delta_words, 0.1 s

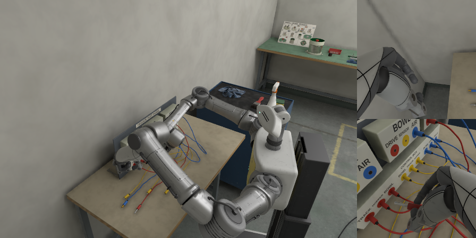R -112 1001 1177, -60 80 -6, 27 28 92, 1, tips 18 38 122, 19 62 124, 7 49 67, -11 47 60. L -183 709 744, -1 98 18, 100 0 5, 10, tips 17 -32 122, 18 -70 124, 7 -47 80, -11 -43 71. Base. Camera 1171, 0 54 84, 100 -1 0

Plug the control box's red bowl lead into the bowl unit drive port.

R right 12 up 18 away 44 tipnear 2 cw 10 tipright 1 close 1t500512496i502488495m500500500r500500500 L right 0 tipaway 0 close 1t500500500i500500500m500500500r500500501 B500500500
